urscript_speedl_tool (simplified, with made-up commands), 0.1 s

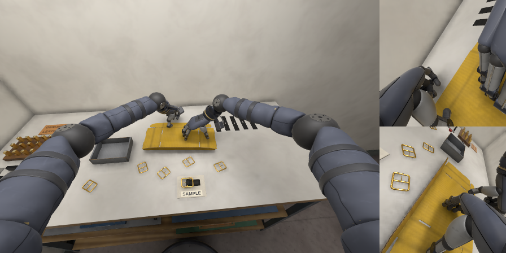R 33 563 470, 4 100 1, -100 4 0, 93, tips 15 -8 124, 21 101 125, 4 100 125, -13 102 122, -28 101 104. L -84 565 572, -3 100 -6, -42 -7 -91, 34, tips 15 -13 109, 15 -80 110, 7 -43 75, -10 -40 66, -22 -39 60. Base. Head 0 46. Camera 582, 0 72 69, 100 0 0

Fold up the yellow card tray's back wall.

right: speedl(in_tool([-0.009, 0.008, 0.026, 0.00, 0.00, 0.00]), a=5)
right: rq_move(6)
right: set_thumb([0.000, 0.000, 0.000])
right: set_index([0.000, 0.000, 0.000])
right: set_middle([0.000, 0.000, 0.000])
right: set_ring([0.000, 0.000, 0.000])
right: set_little([0.000, 0.000, 0.000])
left: speedl(in_tool([0.000, 0.000, 0.000, 0.00, 0.00, 0.00]), a=5)
left: rq_move(165)
left: set_thumb([0.000, 0.000, 0.000])
left: set_index([0.000, 0.000, 0.000])
left: set_middle([0.000, 0.000, 0.000])
left: set_ring([0.000, 0.000, 0.000])
left: set_little([0.000, 0.000, 0.000])
set_base([0.000, 0.000, 0.00])
set_head([0.00, 0.00])
